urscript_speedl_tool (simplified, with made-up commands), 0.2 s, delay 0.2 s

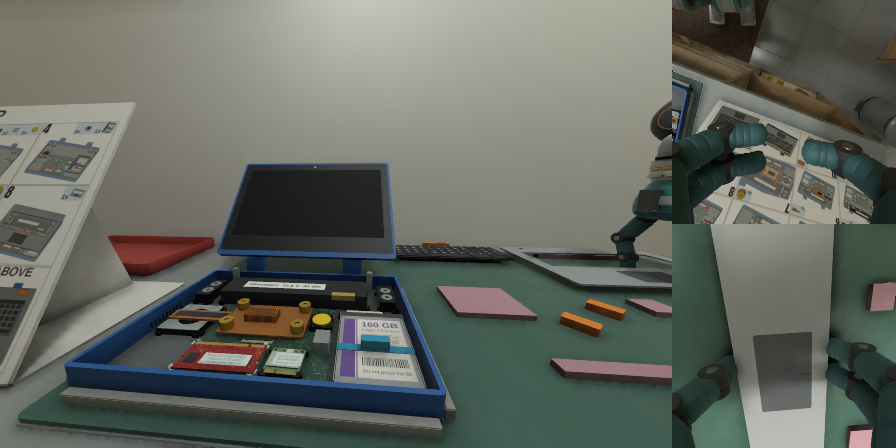R 512 142 332, 0 100 -4, -9 -4 -100, 67, tips 0 -43 145, 12 40 147, -12 40 147. L -400 -85 84, -1 100 0, -97 -1 -25, 24, tips 0 22 129, 12 -20 131, -12 -20 130. Base. Camera 165, 0 18 98, 100 0 0

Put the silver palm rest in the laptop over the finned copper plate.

right: speedl(in_tool([-0.007, 0.006, -0.066, 0.00, 0.00, 0.00]), a=5)
right: rq_move(151)
right: set_thumb([0.000, 0.000, 0.000])
right: set_index([0.000, 0.000, 0.000])
right: set_middle([0.000, 0.000, 0.000])
left: speedl(in_tool([0.000, 0.000, 0.000, 0.00, 0.00, 0.00]), a=5)
left: rq_move(206)
left: set_thumb([0.000, 0.000, 0.000])
left: set_index([0.000, 0.000, 0.000])
left: set_middle([0.000, 0.000, 0.000])
set_base([0.000, 0.000, 0.00])
